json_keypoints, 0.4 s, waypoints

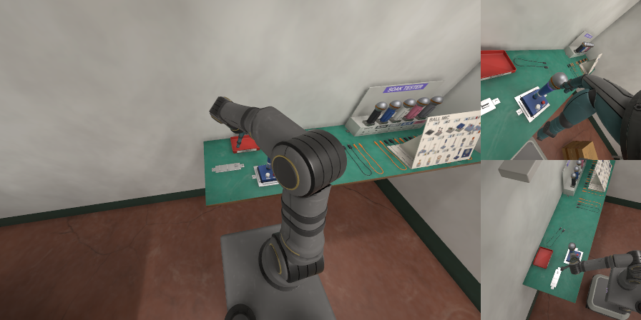R 474 22 1091, 0 0 -100, 28 -96 0, 81, tips 13 -10 103, 20 89 104, 5 90 106. Base. Camera 14 145 1557, 62 -12 -78, -18 -98 0
{"arm": {"points": [473.9, 22.1, 1210.8, 460.0, 70.8, 1090.9, 488.0, -25.9, 1090.7], "thumb": [13.1, -10.4, 103.2], "index": [20.2, 88.8, 104.4], "middle": [5.4, 89.7, 105.7]}, "base": [0.0, 0.0, 0.000]}

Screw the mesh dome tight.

{"done": true}
